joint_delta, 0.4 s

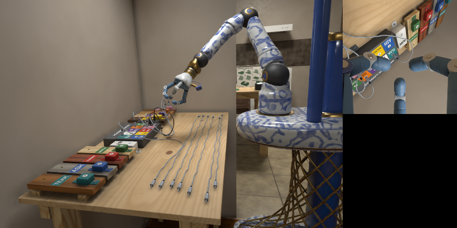R joints 67 34 75 130 19 5 -62, 526 107 206, 53 52 -67, 54 41 74, 30, tips 0 -23 133, 20 12 133, -20 11 133. Torso joints 579. Base. Camera 244 1155 395, 25 -94 -23, -97 -24 -6

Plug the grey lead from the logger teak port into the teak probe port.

R499500499499500500500499t500500500i500500500m500500500 B500537500
